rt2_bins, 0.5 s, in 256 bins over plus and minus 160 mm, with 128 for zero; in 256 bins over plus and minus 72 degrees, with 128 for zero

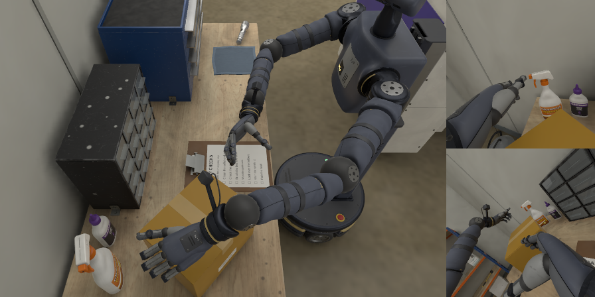R 485 364 218, -38 92 -11, 92 39 2, 96, tips 15 -12 123, 21 106 124, 4 106 125, -13 107 122, -28 104 102. L 704 673 256, 48 -7 -87, -72 -60 -35, 0, tips 65 -96 80, 23 -81 105, 4 -84 111, -13 -79 106, -31 -68 91. Camera 561 902 962, 1 -60 -80, -100 -1 0

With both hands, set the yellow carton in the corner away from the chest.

0 128 127 92 128 128 128 0 128 128 128 128 128 128 128 128 128 128 128 128 128 128 128 128 128 91 128 128 128 255 128 128 128 128 128 128 128 128 128 128 128 128 128 128 128
